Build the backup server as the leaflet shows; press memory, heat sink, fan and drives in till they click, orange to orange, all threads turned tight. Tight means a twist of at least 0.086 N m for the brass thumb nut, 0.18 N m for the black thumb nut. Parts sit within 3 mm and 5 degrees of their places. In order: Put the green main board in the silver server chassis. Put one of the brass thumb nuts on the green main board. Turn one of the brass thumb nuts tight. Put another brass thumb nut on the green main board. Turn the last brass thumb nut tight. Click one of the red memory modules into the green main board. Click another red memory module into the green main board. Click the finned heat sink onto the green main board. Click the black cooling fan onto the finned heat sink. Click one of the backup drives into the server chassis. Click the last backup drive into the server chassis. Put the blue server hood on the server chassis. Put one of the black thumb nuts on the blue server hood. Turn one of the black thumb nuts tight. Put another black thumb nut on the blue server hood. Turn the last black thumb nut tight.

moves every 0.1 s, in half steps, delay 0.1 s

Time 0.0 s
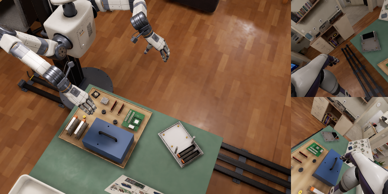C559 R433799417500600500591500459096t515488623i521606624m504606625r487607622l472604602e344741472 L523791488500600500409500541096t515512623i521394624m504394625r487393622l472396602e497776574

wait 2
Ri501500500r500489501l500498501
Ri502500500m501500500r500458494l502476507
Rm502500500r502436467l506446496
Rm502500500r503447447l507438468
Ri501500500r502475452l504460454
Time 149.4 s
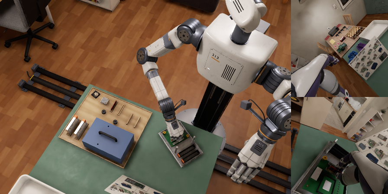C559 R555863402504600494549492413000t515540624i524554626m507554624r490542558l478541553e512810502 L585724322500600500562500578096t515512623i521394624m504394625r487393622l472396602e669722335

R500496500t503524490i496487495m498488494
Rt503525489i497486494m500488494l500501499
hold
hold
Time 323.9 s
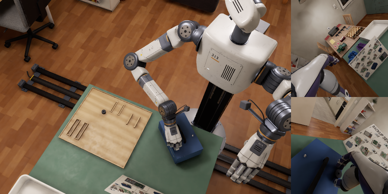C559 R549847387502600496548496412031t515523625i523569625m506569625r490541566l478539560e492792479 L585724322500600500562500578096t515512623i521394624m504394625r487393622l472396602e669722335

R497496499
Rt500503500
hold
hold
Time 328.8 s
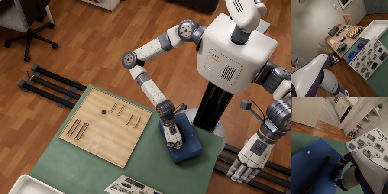C559 R548847388502600496554496416031t515523625i523569625m506569625r490540566l479539559e490789478 L585724322500600500562500578096t515512623i521394624m504394625r487393622l472396602e669722335

R500498500
hold
hold
Rt499503500
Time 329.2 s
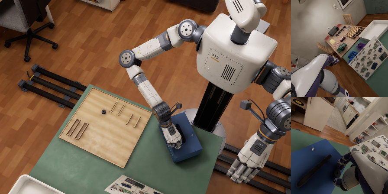C559 R548846388503600496557495418030t516524624i523569625m506569625r490540566l479539559e489788478 L585724322500600500562500578096t515512623i521394624m504394625r487393622l472396602e669722335

R500500500t499501500i500496500m500495500
R498500504t499500500
R495500508m500495500
R495500508500498500500i500496500m500495500
Ri500496500m500495500
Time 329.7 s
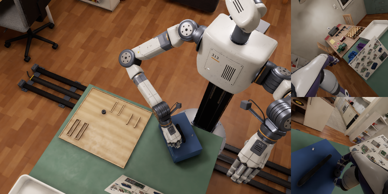C559 R547846388503600496557495418026t515524624i523565625m506564625r490540566l479539559e489787479 L585724322500600500562500578096t515512623i521394624m504394625r487393622l472396602e669722335

Rt500501500i500501500m500499500
R501502502502506499500t501509498i500497499m500497498r500500499l500500499
R502502503502536499500t502518495i499493497m499493496r500500497l500500498
R502502503500568500500t503526491i498488496m499488494l501500497
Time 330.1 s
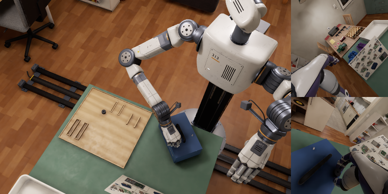C559 R547846389503600496554495416021t515528624i524564625m506562625r490540565l479539559e490789480 L585724322500600500562500578096t515512623i521394624m504394625r487393622l472396602e669722335

R502500503500576500500t503524492i498488496r500500497
R501498502498550501500i498488496m500487494r500500497l501501497
Rt508522493
Rt510522492r500500497l500500498
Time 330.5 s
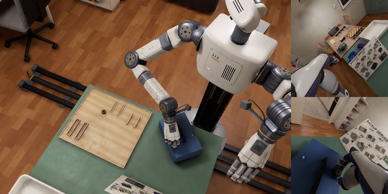C559 R548847389501600495517495402016t510531623i524562624m507562625r490540561l479540556e497798485 L585724322500600500562500578096t515512623i521394624m504394625r487393622l472396602e669722335

Rm499485494r500500497l500500498
R498498501500502500500
R500500500500536500500t511523492r500501497l500501498
R502500499500582500500
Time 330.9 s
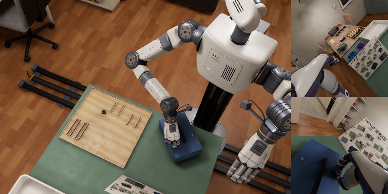C559 R548847389501600495515495401016t510531623i524562624m508562625r490540559l479540553e499800485 L585724322500600500562500578096t515512623i521394624m504394625r487393622l472396602e669722335

R500498500500582500500t513523492m498485493l500501498
R500498500500546500500
Rt520523492i498491497m497482491r499501499l500501499
hold
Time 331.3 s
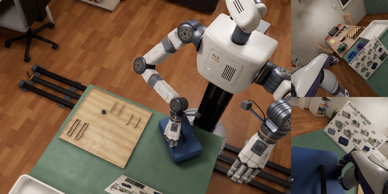C559 R548847389499600495473495404014t505532622i524560624m507563625r490541557l478541551e509809484 L586724321500600500562500578096t515512623i521394624m504394625r487393622l472396602e669722335

Rt522523491m498484492r499502499
R501498502m499486494
R501498502500504500500t522523491i497489496m500487494
R503500501500536500500
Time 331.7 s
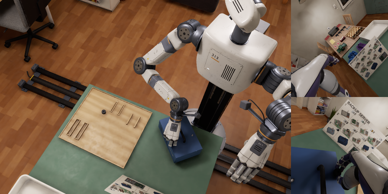C559 R547846389499600495473495404013t507533622i525561625m504560624r489543556l478542551e509809485 L585724322500600500562500578096t515512623i521394624m504394625r487393622l472396602e669722335

R503500498500584500500e587554461
R506498498500582500500i496487495m500489494
R514498496500544500500t508521492i497489496m500495497
hold
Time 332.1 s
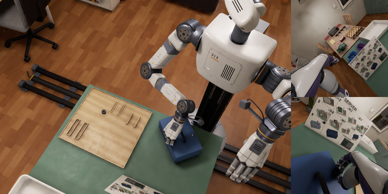C559 R547847390497600496436495423011t511533623i525563625m505555622r489543556l478542551e521817480 L585724322500600500562500578096t515512623i521394624m504394625r487393622l472396602e669722335

R508498495
hold
Rt506513496i498492497m500496498
Rt501503500i499498500m500499500
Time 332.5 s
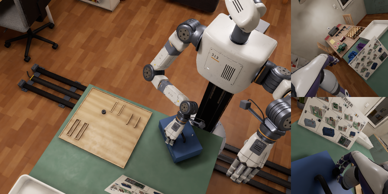C559 R547847389496600497434495425010t508534622i525563625m505555622r489543556l478542551e522817479 L585724322500600500562500578096t515512623i521394624m504394625r487393622l472396602e669722335

Rt500498500i500501500m500501500
Rt501496500i500504500m500503500
R507496496t502494500i500506500m500508500r500499501l500500501
R507484496t505493501i499507500m501511502r500498504l500499504
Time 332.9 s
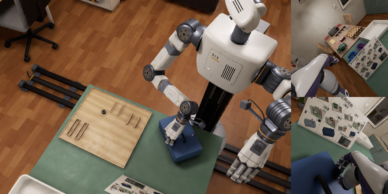C559 R547846389496600496434495425014t507532622i525565625m505557622r489543556l478542551e522817479 L585724322500600500562500578096t515512623i521394624m504394625r487393622l472396602e669722335

R505474497t506494502i499503500m501513502l500499503
R502472499t505497502m502509502r500499507l501498505
R498476501t503499501m501503501l500500503
R498486501r500499504l500500503
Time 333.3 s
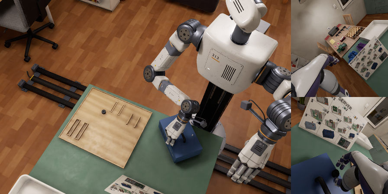C559 R548842389497600496434495425031t514524624i524570625m506571625r490541562l478540556e522817477 L585724322500600500562500578096t515512623i521394624m504394625r487393622l472396602e669722335

Rt501500500m500498500r500500502l501500502
Rr500500502l501500501
R502500499l501500501
R500500500t501499500i500501500m500501500l500500501
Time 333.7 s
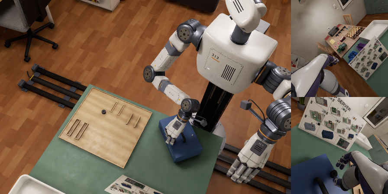C559 R548840389497600496434495425030t515524624i524570625m506570625r490540565l478540558e522817477 L585724322500600500562500578096t515512623i521394624m504394625r487393622l472396602e669722335

R488494508500496500500
R469488518500490500500t500499500l500499501
R442492532500482500500e439468556
R421498547500476500500e421450584
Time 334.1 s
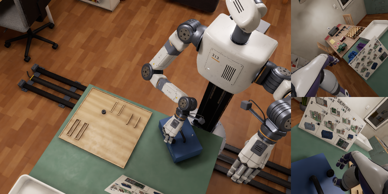C559 R542839392497600496439495421032t515523624i524571625m506571625r490541566l478539559e516814482 L585724322500600500562500578096t515512623i521394624m504394625r487393622l472396602e669722335

R404506555500472500500e414430606
R402510559499470498500l501500500e421414613
R400514560499468498500
R400514560500468500500
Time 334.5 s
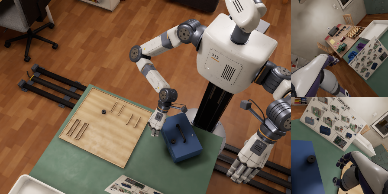C559 R522841403498600496457495410032t515523624i524571625m506571625r490541566l479539559e499797504 L585724322500600500562500578096t515512623i521394624m504394625r487393622l472396602e669722335

R398516559500468500500
R399518558500468500500
R398520559499468498500
R399520558499468498500
